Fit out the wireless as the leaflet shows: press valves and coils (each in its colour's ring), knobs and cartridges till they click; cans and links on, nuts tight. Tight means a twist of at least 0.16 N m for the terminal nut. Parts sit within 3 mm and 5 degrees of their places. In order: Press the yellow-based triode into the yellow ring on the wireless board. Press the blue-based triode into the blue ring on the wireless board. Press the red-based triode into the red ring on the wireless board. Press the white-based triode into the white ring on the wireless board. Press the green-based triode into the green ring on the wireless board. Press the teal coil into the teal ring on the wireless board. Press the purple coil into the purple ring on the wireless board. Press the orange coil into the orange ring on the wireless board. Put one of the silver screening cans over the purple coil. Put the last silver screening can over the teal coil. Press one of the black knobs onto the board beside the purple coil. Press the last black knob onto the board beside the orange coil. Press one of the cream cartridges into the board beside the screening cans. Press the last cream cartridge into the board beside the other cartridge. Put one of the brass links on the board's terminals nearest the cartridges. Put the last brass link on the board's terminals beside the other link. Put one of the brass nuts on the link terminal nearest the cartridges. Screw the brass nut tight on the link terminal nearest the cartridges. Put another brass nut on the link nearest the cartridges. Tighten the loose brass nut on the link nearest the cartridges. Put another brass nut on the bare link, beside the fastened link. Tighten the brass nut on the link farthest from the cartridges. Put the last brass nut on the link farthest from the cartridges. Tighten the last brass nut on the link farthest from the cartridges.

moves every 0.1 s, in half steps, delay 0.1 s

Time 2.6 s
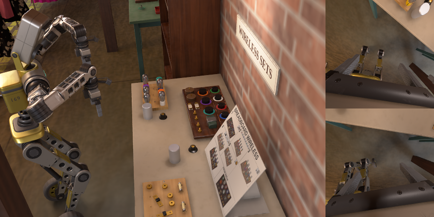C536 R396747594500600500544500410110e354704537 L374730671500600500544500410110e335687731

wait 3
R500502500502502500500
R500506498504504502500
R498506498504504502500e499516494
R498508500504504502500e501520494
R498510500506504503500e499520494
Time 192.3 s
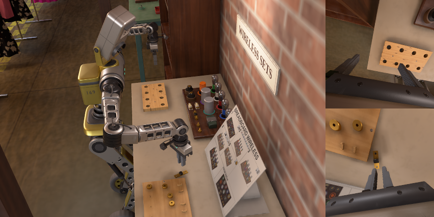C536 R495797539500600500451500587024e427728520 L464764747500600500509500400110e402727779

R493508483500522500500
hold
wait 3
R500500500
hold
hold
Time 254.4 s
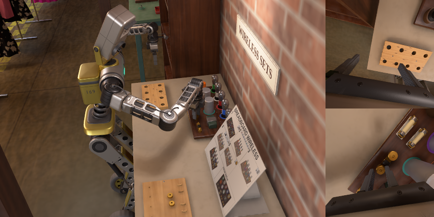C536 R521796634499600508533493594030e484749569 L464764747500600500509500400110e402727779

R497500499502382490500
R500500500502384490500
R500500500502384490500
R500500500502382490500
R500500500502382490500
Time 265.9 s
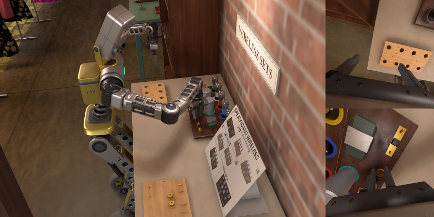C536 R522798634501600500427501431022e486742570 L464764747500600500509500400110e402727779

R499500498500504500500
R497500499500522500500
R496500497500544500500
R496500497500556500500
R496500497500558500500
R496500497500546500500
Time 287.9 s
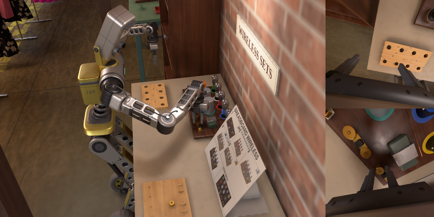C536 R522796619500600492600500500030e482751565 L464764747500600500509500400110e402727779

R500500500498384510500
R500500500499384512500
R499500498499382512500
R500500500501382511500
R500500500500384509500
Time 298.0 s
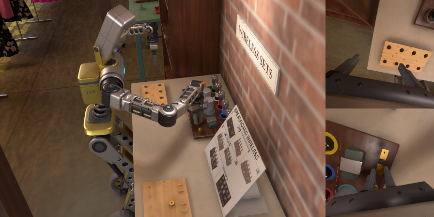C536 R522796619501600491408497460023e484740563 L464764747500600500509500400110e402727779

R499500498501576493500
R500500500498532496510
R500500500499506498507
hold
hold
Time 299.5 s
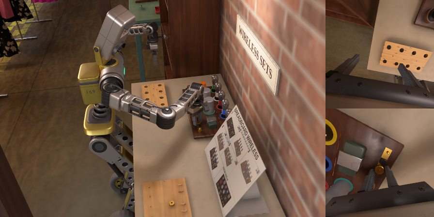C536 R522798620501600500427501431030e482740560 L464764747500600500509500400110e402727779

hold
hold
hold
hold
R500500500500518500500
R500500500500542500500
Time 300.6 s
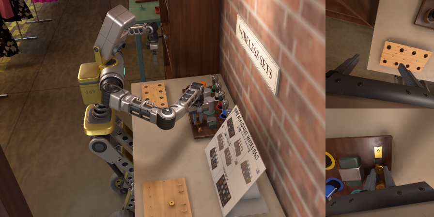C536 R522798621501600500401501483022e482742560 L464764747500600500509500400110e402727779

R502500499500560500500
R500500500500488500500
hold
hold
hold
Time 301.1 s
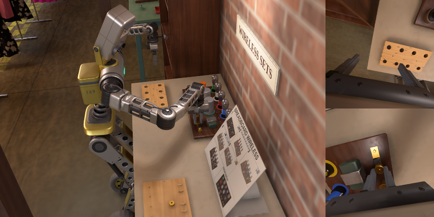C536 R522798621500600500401501490022e482742560 L464764747500600500509500400110e402727779

hold
R499500498500498500512
hold
R500500500
hold
R501496502
R500482500
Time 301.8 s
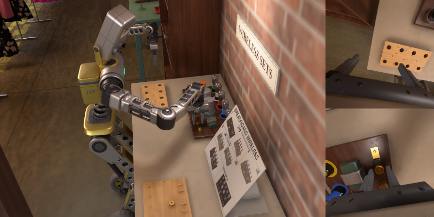C536 R522798621500600500401500489034e482742560 L464764747500600500509500400110e402727779

R497468495500498500504
R491458471500496500500
R484458443500494500500
R475476418500492500500
R470496405500490500500
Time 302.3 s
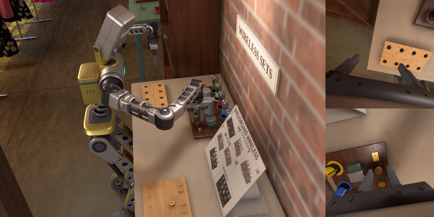C536 R520788612501600500401501485038e477737550 L464764747500600500509500400110e402727779

R470506400498488501500
R470508400499488503500
R468508401501490502500
R468506401500490500500
R470506400500488500500
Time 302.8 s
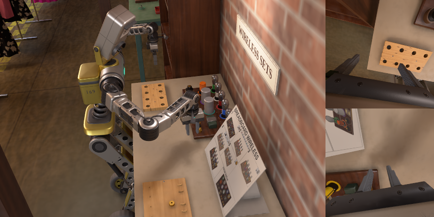C536 R511790584501600500403501475038e457735532 L464764747500600500509500400110e402727779

R470506400498488501500
R470506400498488501500
R470506400500488500500
R470506400500490500500
R470506400498490501500
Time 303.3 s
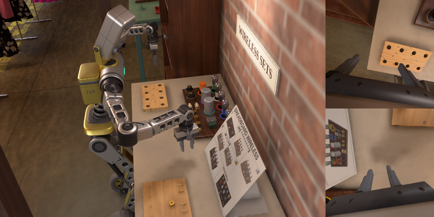C536 R503792556501600500407501464038e437730522 L464764747500600500509500400110e402727779

R470504400500488500500
R468506401501488502500
R470506400498488501500
R470506400498488501500
R469506399500488500500
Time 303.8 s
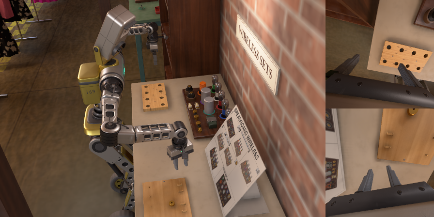C536 R494793529500600500411500454038e423725520 L464764747500600500509500400110e402727779

R468506401500488500500
R468506401498490501500e478496498
R472506404500490500500e488502499
R475504414500490500500e491502500
R478504428498490501500
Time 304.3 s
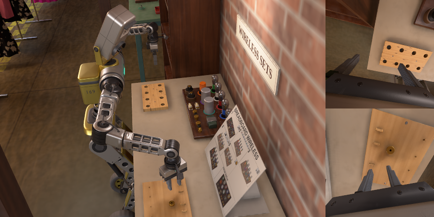C536 R486795501500600501416501445038e418724520 L464764747500600500509500400110e402727779

R486502451
R491502471500496500500
R495500487
R498500496
hold
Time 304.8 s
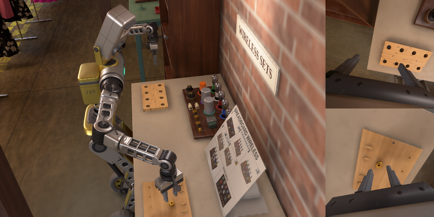C536 R483795492500600500419500441038e418724520 L464764747500600500509500400110e402727779

hold
hold
R503510501498502501500
R504522503
R504536503500502500500
R501542502
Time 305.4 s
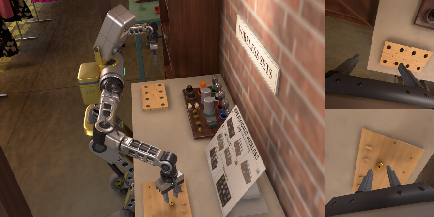C536 R483801492500600500418500442038e420725520 L464764747500600500509500400110e402727779

R503534501
R502522499
R500510500
hold
hold
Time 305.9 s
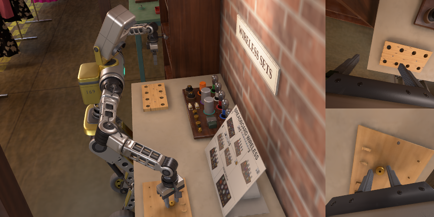C536 R484805492500600500418500442038e422726520 L464764747500600500509500400110e402727779

R500500500500500500477
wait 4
R500500500500500500490
hold
hold
R500484500
R501466506
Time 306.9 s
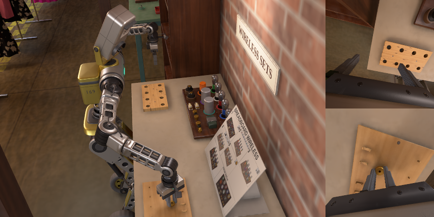C536 R484805492500600500418500442022e421726520 L464764747500600500509500400110e402727779

R511454533500492500500
R521452561500482500500
R530464582500474500500
R533480593500470500500
R535490601500466500500
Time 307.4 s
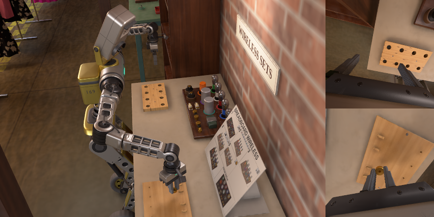C536 R489794507500600499428500431022e420724520 L464764747500600500509500400110e402727779

R535490601500466500500
R535490601501466502500
R534490599502466499500
R534490599502466499500
R534488599500466500500
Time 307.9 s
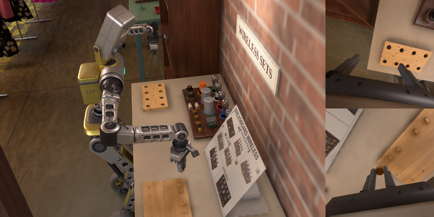C536 R499791538501600499457500410022e429728520 L464764747500600500509500400110e402727779

R537490600500466500500
R535490601501466502500e568516518
R534490599501466502500e571508523
R536488599502466499500e572508530
R534488599502466499500e573514536
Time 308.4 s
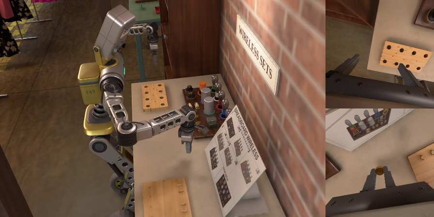C536 R508788563500600499486499401022e448732526 L464764747500600500509500400110e402727779

R534490599500468500500e574514542
R535490601500468500500
R535488601500466500500
R534490599502466499500
R533494596502468499500
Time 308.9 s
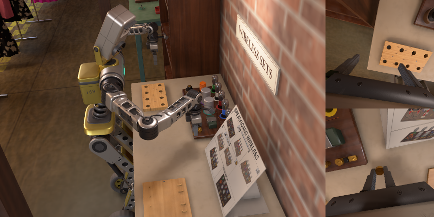C536 R519785593500600500521500402022e469735541 L464764747500600500509500400110e402727779

R529512580499474498500
R523530560499484498500
R511534533502492499500
R503528510
R500514500
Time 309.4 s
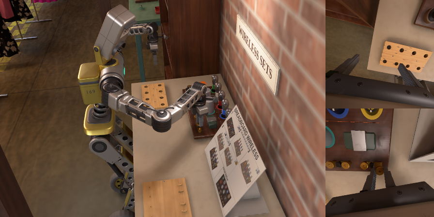C536 R524791607501600500535500406022e477738551 L464764747500600500509500400110e402727779

hold
hold
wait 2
R500502500
R500504500498500501500
R500508500
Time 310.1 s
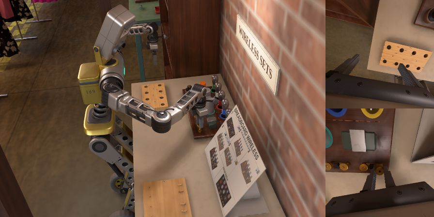C536 R524792607500600499535499406022e477739551 L464764747500600500509500400110e402727779

R500510500
R500512500
R500510500
R500510500
R500510500
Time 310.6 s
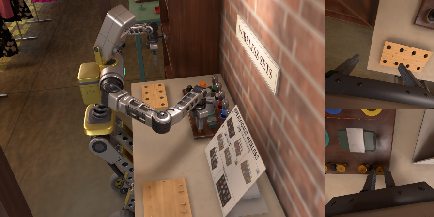C536 R524795607500600499535499406022e477740552 L464764747500600500509500400110e402727779

R500512500
R500512500
R500514500
R500500500
hold
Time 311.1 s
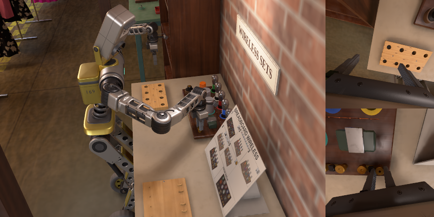C536 R524796607500600500535500406022e477740552 L464764747500600500509500400110e402727779

hold
hold
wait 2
R500500500501500502510
R500500500501500502508
hold
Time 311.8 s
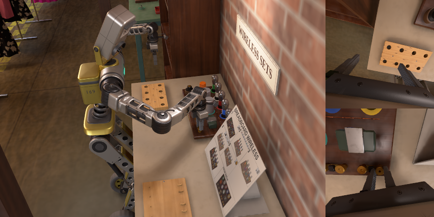C536 R524796607500600500535500406030e477740552 L464764747500600500509500400110e402727779

hold
R500500500504500500500
R500502500514500501500
R499502498517500502490
hold
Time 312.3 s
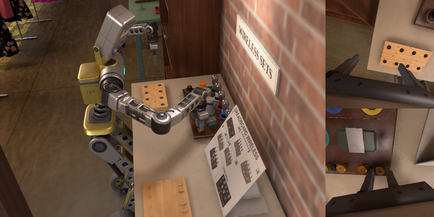C536 R524796607499600507535507406023e475741549 L464764747500600500509500400110e402727779

R500500500502500499495
hold
R500500500499526503500
R500500500499570507500
R500500500500600509500
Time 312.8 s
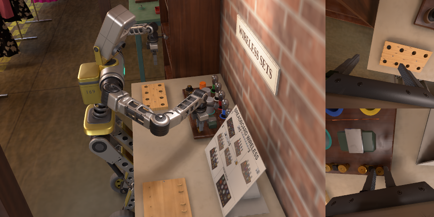C536 R524796607499600508520508402023e475741549 L464764747500600500509500400110e402727779

R500500500500608509500
R500500500500608509500
R500500500500610509500
R500500500500610509500
R500500500498610510500
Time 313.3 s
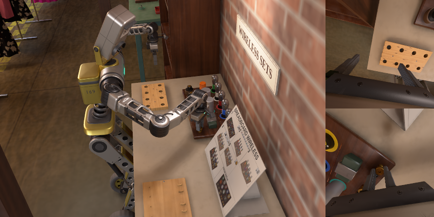C536 R524796607500600509426506433023e474743549 L464764747500600500509500400110e402727779

R500500500499610512500
R500500500500610509500
R500498500500610509500
R500500500498608510500
R500500500499608512500
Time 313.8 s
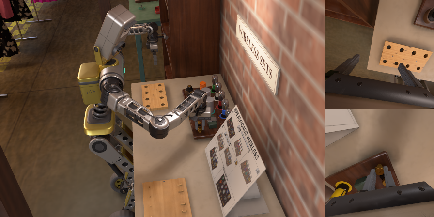C536 R523796607500600509405497531023e474745549 L464764747500600500509500400110e402727779

R500500500498610510500
R500500500498610510500e501500502
R500500500500610509500
R500500500500610509500
R500500500501610511500
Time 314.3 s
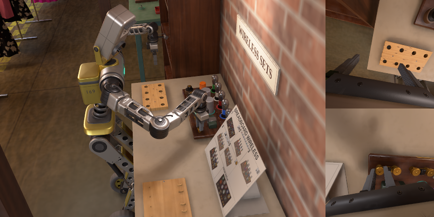C536 R523796607500600508480492598023e474746550 L464764747500600500509500400110e402726779

R500500500499610512500
R500500500498610510500
R500500500498610510500
R500500500498610510500
R500500500498608510500
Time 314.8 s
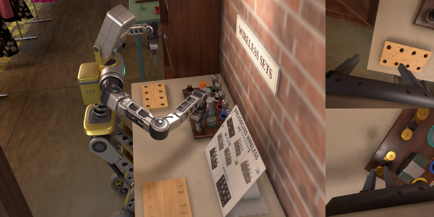C536 R523796607499600508575495566023e474748551 L464764747500600500509500400110e402726779

R500500500498608510500
R500500500498610510500
R500500500498610510500
R500500500499584507500
R500500500500540504500
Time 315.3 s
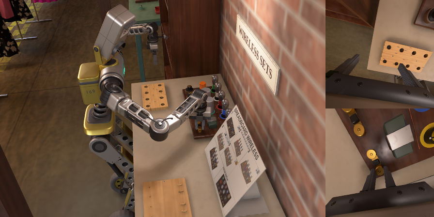C536 R524796607499600508595503470023e473751552 L464764747500600500509500400110e402726779

hold
hold
R500500500500500500510
R500500500500500500508
R500500500500492500500
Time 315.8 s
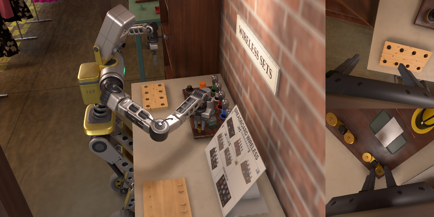C536 R524796607499600508592504461031e474751552 L464764747500600500509500400110e402726779

R500500500501450497500
R500500500501406493500
R499500498502388490500
R500500500502384490500
R500500500502382490500
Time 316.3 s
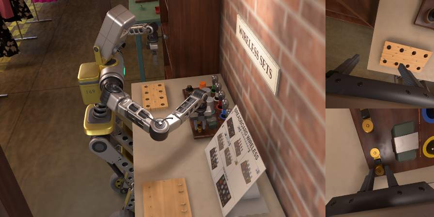C536 R524796607499600508592497540030e474749551 L464764747500600500509500400110e402726779

R500500500502382490500
R500500500502382490500
R500500500501382488500
R500500500501384488500
R500500500502384490500
